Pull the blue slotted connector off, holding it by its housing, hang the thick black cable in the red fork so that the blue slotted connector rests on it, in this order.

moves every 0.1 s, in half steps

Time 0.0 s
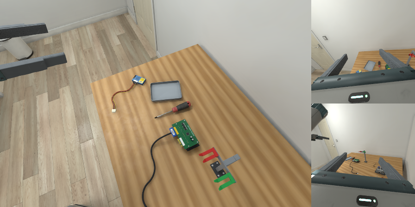C559 R462582138553507584580529447128e400657076 L431559337575529559560506420128e441505251

R497498497 L497498497
L500498500502500504500
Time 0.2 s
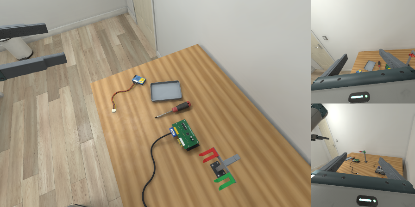C559 R462582138553507584580529447128e400657076 L431559337575529559560506420128e441505251

L506498505505500510500
L518498513511500523500
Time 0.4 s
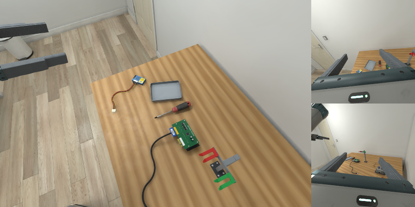C559 R462582138553507584580529447128e400657076 L431560337575530559560508420128e442506251

L534500522519498539500
L552500528527498554500e583594416
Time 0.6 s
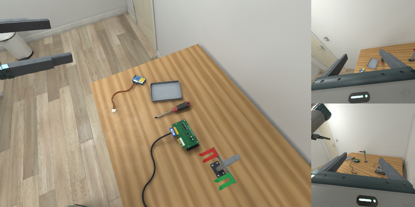C559 R462582138553507584580529447128e400657076 L434560340571536561558520421128e446509247

L568500532533498565500e593620403
L581502533538498572500e591640396
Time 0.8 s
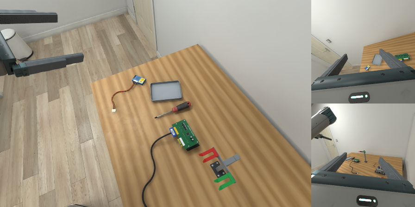C559 R462582138553507584580529447128e400657076 L440560342563543565553537424128e453518240

R497498500 L588504531541496574500
L596508528542496576500
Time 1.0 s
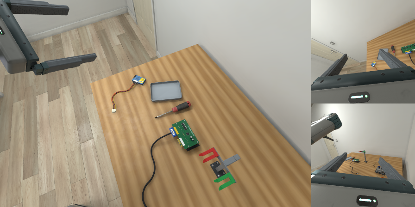C559 R462582138553507584580529447128e400657076 L447560345553548570544555429128e460529233

L603512526544496574500
L607518524545498573500e546686423
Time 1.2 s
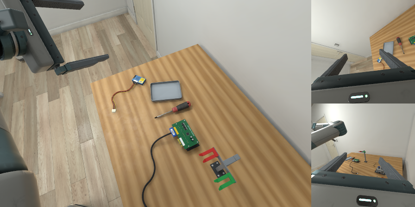C559 R462582138553507584580529447128e400657076 L453561347545549574534567435128e465543226

L610522524546498571500e531684436
L607526524548498570500e517680451
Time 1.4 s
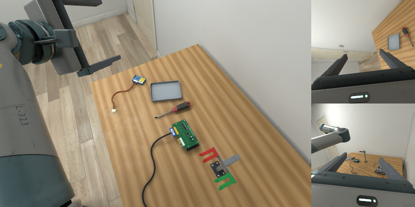C559 R462582138553507584580529447128e400657076 L464564349532547582516583446128e468557221

L607528524548498570500e507680466
L606528526549498568500e496672483
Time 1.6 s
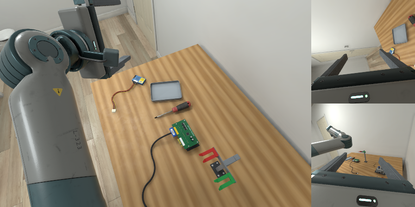C559 R462582138553507584580529447128e400657076 L473566352523542588499590457128e469571218

L605526527550500567500e489662498
L602520530553502567500e482650514
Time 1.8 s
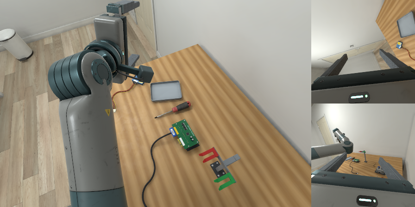C559 R462582138553507584580529447128e400657076 L481568354516533593482594470128e469584217

L601518532553504567500
L601514532553504567500
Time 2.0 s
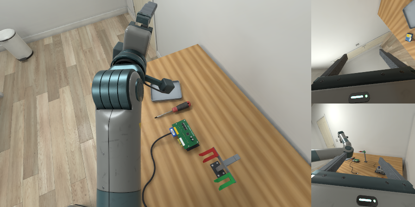C559 R462582138553507584580529447128e400657076 L487569356512525596468593480128e467595219

L602512530552506565500
L601510529552506565500
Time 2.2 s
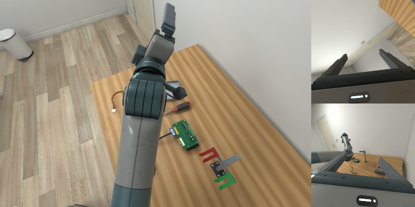C559 R462582138553507584580529447128e400657076 L498571359509510599448585496128e465604223

L600508526553508567500
L596510522552508568500
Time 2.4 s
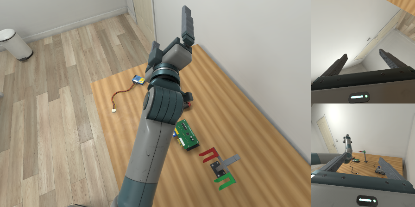C559 R462582138553507584580529447128e400657076 L504571361509501600436577505128e462613229

L593512519552508568500
L589514515552506568500
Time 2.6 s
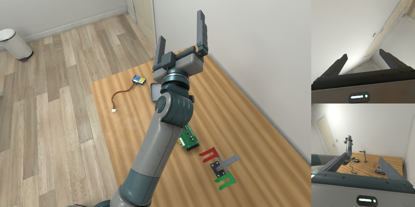C559 R462582138553507584580529447128e400657076 L511572363512489599423562516128e459619236

L584516511552506568500
L578520509553504567500
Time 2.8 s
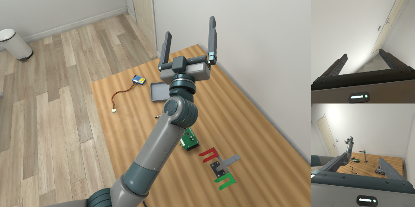C559 R462582138553507584580529447128e400657076 L520574364518475595411538526128e455625243

L573522506553504567500
L565524505553504567500
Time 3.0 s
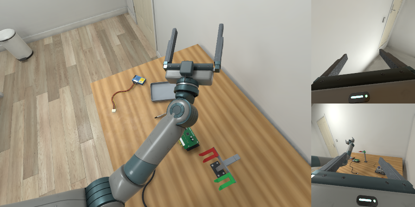C559 R462582138553507584580529447128e400657076 L525575365522468592407523530128e451630251

L561526501556502566500
L555528499556502564500
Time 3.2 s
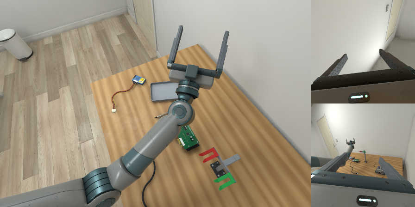C559 R462582138553507584580529447128e400657076 L530578365529460587405501532128e446633258

L549530496557502562500
L545530495557502562500
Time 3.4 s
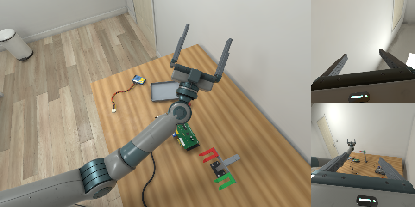C559 R462582138553507584580529447128e400657076 L536581365539451578408474530128e441635266

L541530491557502562500
L538530488557502559500
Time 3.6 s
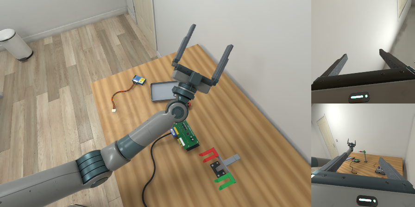C559 R462582138553507584580529447128e400657076 L538583365546448572412459526128e436636274

L535532485558502558500
L530532484558504555500e436484595
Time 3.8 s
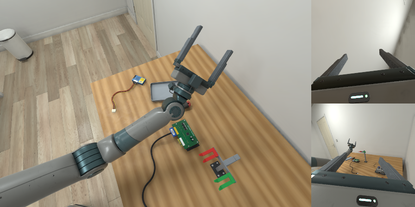C559 R462582138553507584580529447128e400657076 L542586363557445561423438516128e431636280

L529534483558504555500e435476593
L526534480557506554500
